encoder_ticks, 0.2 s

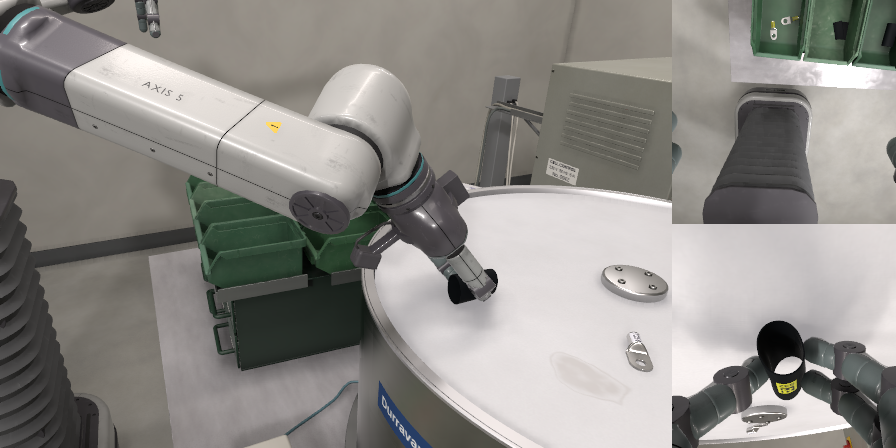R joints -64 130 15 37 -2 41 46, 748 -682 136, 61 0 -79, 8 99 7, 19, tips 0 -17 144, 12 19 146, -12 18 146. L joints 110 8 -70 69 -84 115 -25, 489 -46 368, 0 0 -100, 0 -100 0, 126, tips 0 75 145, 12 -74 147, -12 -74 147. Torso joints 263. Camera 434 -1045 417, 35 84 -42, 92 -38 1
1320,3525,2224,2474,2022,2519,2569,19,0,-17,144,12,19,146,-12,18,146,3304,2137,1253,2835,1094,3359,1767,126,0,75,145,12,-74,147,-12,-74,147,263

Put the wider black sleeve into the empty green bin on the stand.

1375,3519,2206,2503,1990,2537,2564,1,0,-12,142,12,13,145,-12,14,144,3304,2138,1253,2837,1094,3359,1768,126,0,75,145,12,-74,147,-12,-74,147,263
